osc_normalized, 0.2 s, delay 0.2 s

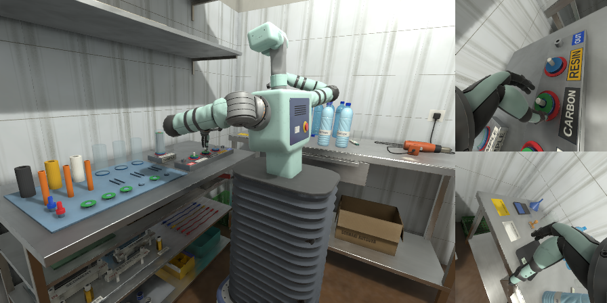R 270 -506 313, 0 0 -100, 50 -87 1, 81, tips 13 -10 103, 18 89 104, 3 90 105. L 500 -81 77, 0 -4 -100, -81 58 -2, 51, tips 13 -7 105, 20 -71 105, 5 -71 105. Base. Camera -337 857 393, 56 -78 -26, -81 -59 3

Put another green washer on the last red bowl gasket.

[0.000, 0.000, 0.000, 0.000, 0.000, 0.000, -1.00, 0.000, 0.000, 0.000, 0.000, 0.000, 0.000, 0.000, 0.000, 0.000, -0.028, 0.240, 0.023, 0.007, 0.010, 0.061, -0.26, 0.000, 0.000, 0.000, 0.000, 0.000, 0.000, 0.000, 0.000, 0.000, 0.000, 0.000, 0.000]
